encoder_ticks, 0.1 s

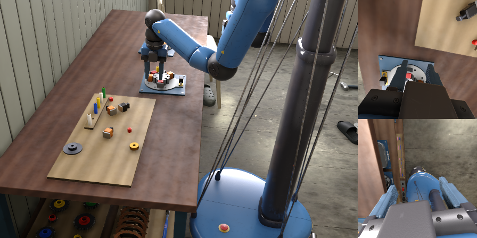R joints 71 -7 121 0 -114 0, 178 -494 107, 0 0 -100, -94 -33 0, 94. L joints -31 12 96 0 -109 128, 447 -4 100, 0 0 -100, 99 12 0, 42. Torso joints 718. Base. Camera 110 1288 783, 14 -82 -55, -98 -21 5
2851,1963,3425,2049,754,2052,94,1698,2189,3144,2048,813,3502,42,718,0,0,2048

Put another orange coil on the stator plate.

2851,1963,3424,2049,754,2051,94,1797,2161,3178,2047,808,3368,42,718,0,0,2048
